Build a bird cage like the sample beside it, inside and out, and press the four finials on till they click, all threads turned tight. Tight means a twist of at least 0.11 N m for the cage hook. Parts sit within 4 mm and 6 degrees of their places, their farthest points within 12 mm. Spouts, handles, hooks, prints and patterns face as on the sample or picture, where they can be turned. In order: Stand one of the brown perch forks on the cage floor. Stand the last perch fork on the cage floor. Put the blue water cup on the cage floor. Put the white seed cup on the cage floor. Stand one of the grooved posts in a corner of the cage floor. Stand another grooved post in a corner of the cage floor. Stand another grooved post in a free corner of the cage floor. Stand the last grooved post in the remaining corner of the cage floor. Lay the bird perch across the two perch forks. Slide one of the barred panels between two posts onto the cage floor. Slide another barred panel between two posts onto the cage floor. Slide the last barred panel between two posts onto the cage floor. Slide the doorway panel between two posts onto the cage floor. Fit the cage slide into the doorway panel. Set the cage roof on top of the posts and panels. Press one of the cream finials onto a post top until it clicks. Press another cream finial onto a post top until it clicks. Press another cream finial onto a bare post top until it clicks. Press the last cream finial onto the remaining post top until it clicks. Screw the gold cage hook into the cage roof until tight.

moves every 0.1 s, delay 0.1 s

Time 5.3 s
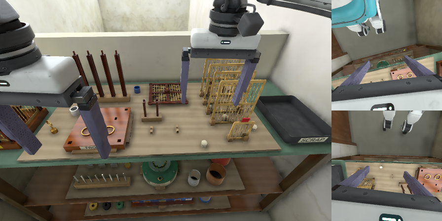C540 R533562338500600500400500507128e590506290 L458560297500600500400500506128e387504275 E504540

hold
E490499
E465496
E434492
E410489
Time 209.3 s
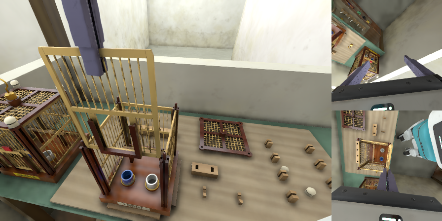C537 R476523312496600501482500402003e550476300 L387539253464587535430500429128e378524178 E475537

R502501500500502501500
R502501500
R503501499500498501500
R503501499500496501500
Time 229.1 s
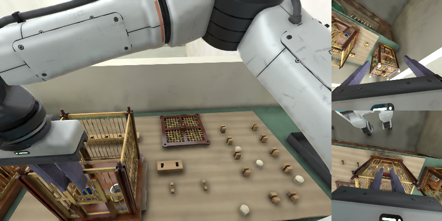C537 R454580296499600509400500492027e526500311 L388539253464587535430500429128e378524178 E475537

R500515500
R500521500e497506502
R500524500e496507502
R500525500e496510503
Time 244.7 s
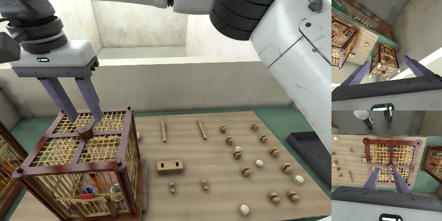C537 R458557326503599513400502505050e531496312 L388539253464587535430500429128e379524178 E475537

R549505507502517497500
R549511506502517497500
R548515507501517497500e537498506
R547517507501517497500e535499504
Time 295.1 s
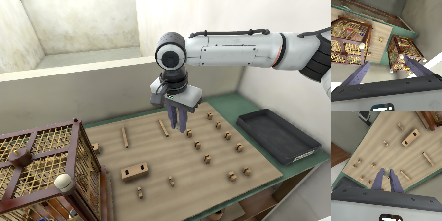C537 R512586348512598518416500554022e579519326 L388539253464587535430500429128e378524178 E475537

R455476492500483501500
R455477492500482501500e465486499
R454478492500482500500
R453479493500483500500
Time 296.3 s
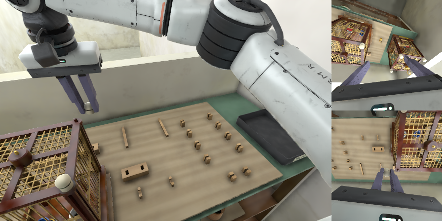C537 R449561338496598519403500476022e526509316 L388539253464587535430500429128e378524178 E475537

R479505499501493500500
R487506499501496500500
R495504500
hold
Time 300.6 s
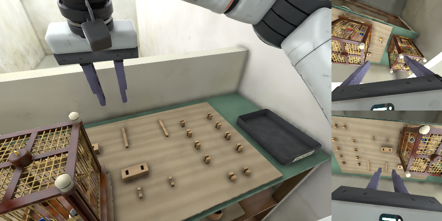C537 R475549333492595529404500472038e550502321 L388539253464587535430500429128e378525178 E475537

R552490503503504500500e547500499
R552490504503503500500e547502496
R552490505504503500500e548502493
R553492506504504500500e550499486
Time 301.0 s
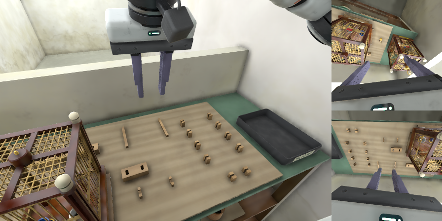C537 R498544334492593535403500477038e572502321 L388539253465587535430500429128e378524178 E475537

R553493506503504500500e549501483
R552493505503504500500e546509484
R552494504504504500500
R553496502504504500500
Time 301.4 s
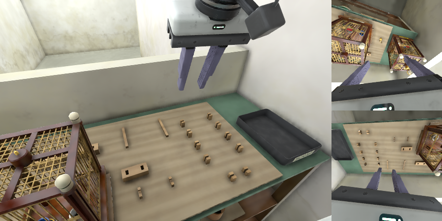C537 R521541337493591541402500482038e594504314 L388539253464587535430500429128e378524178 E475537

R553497500504504500500
R553498499504504500500
R552498498503504500500
R547499497502503500500
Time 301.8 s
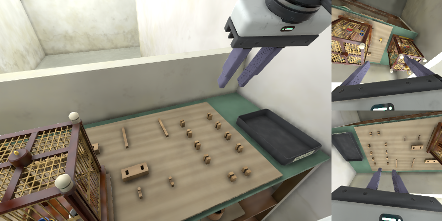C537 R542540337494588547401500487038e613514305 L388539253465587535430500429128e378524178 E475537

R540500497502502500500
R529500498
R518500499
R508500500
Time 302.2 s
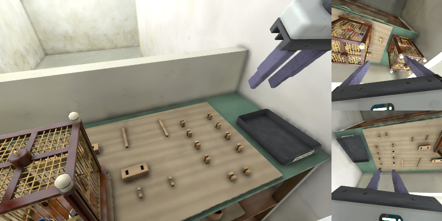C537 R560540336494587549400499490038e624525295 L388539253464587535430500429128e378524178 E475537

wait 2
R500500500
L500501501
L500504506499499499500
L499509512499497498500
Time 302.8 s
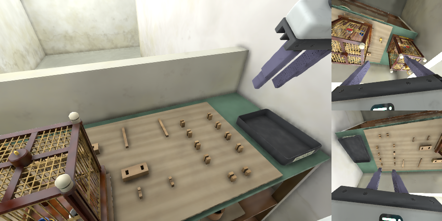C537 R562540336495587549400500490038e625526294 L388540253464587535430500429128e378524178 E475537

L498516519498495496500
L497522523498494495500
L495530526497492494500
L492538526497491493500
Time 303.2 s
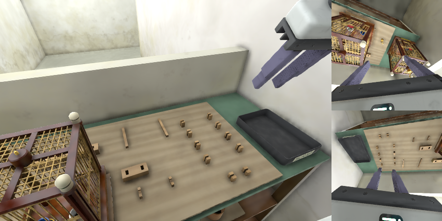C537 R562540336495587549400500490038e625526294 L387546261467590530435501424128e377522183 E475537

L489542525497491492500
L487544522497490492460
L487545520496490492460e498501515
L487545519496490492460
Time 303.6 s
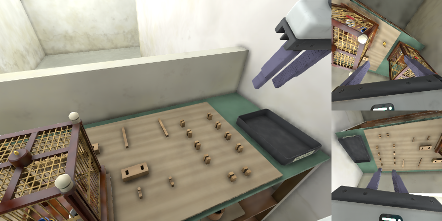C537 R562540336495587549400500490038e625526294 L382565272474595520448504415128e376523191 E475537

L486544519497490493460
L486545518497490493460
L489547515497491492460
L491548511497491492460
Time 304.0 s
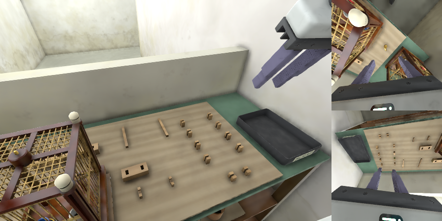C537 R562539336495587549400500490038e625526294 L376585280483598510462503407088e375524200 E475537

L494548508497490493460e499510515
L497547505497490493462e500508516
L499541502498492494500
L500532501498494495500
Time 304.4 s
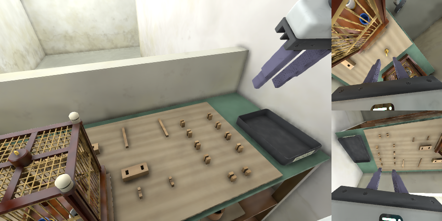C537 R562540336495587549400500490038e625526294 L373607284494600502477501403040e375529208 E475537

L501522500499496497500
L501514500500498498500
L500507500500499499500
L500502500
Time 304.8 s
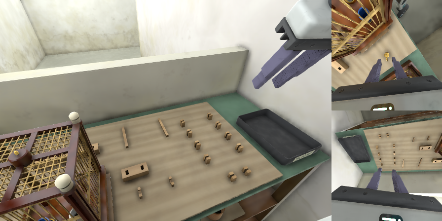C537 R562540336495587549400500490038e625526294 L374617284500600500483500401040e374532211 E475537

hold
hold
hold
L500506500500498500500
L500514501500497500500
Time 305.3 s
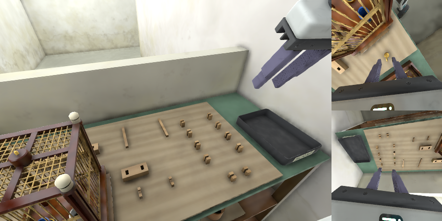C537 R562540336495587549400500490038e625526294 L374618284500600500484500401040e374532211 E475537

L501522501500497500500
L501527500
L500526500
L499522500
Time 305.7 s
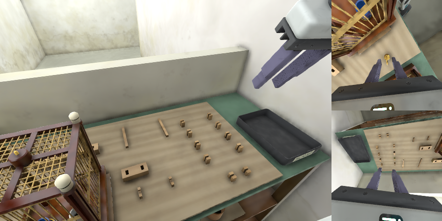C537 R562540336495587549400500490038e625526294 L374627284500600500488500401040e375536213 E475537

L500517500
L500511500
L500505500e500498502
hold
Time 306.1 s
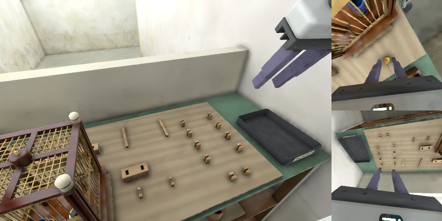C537 R562540336495587549400500490038e625526294 L374635284500600500488500401040e375539215 E475537

hold
L500500500500500500460
hold
hold
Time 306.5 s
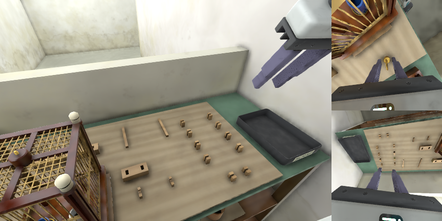C537 R562540336495587549400500490038e625526294 L374635284500600500488500401040e375538215 E475537

hold
hold
hold
hold
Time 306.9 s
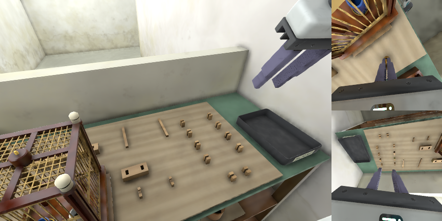C537 R562540336495587549400500490038e625526294 L374635284500600500488500401005e375538215 E475537

hold
L500492500
L500483500500502500500
L500476501500507500500
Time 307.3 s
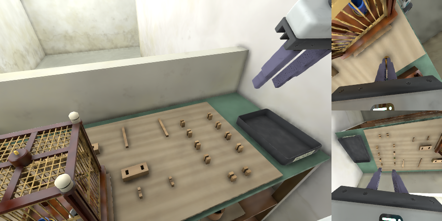C537 R562540336495587549400500490038e625526294 L374633284500600500487500401005e375537215 E475537

L500472500500512500500
L500470500500516500500
L500470500500518500500
L500471499499518500500
